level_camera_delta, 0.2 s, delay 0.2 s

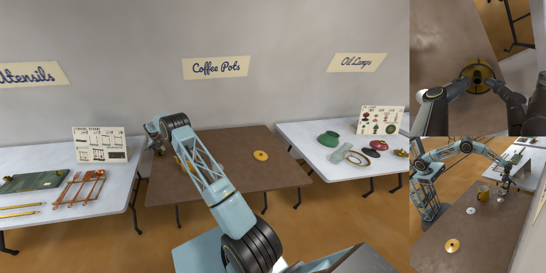R -394 862 825, -1 100 7, -93 -3 36, 26, tips 0 -26 176, 30 125 157, 0 23 178, -30 125 157. Camera 910, 0 64 77, 100 0 0

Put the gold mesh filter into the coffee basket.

R500502500500500500492t500505500i500500500m500495500r500500500
